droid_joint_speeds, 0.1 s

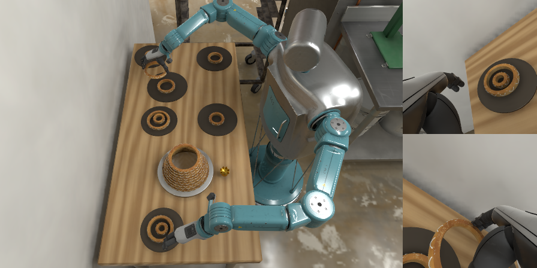R joints 121 63 -118 92 63 -62 70, 596 -443 968, 2 -2 -100, 86 -51 3, 96, tips 15 -17 121, 21 108 123, 5 110 124. L joints 101 54 -90 71 78 -56 21, 658 396 973, -1 0 -100, -100 0 1, 96, tips 15 30 112, 21 -123 113, 4 -124 114. Torso joints 260. Base. Camera 679 612 1976, -16 -51 -84, -96 29 1

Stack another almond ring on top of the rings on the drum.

[-0.03, -0.31, 0.19, 0.33, -0.03, -0.26, 0.27, 0.00, 0.000, 0.000, 0.000, 0.000, 0.000, 0.000, 0.000, 0.000, 0.000, 0.00, -0.01, 0.00, -0.01, 0.00, 0.00, -0.01, 0.00, 0.000, 0.000, 0.000, 0.000, 0.000, 0.000, 0.000, 0.000, 0.000, 0.000, 0.000, 0.000, 0.00]
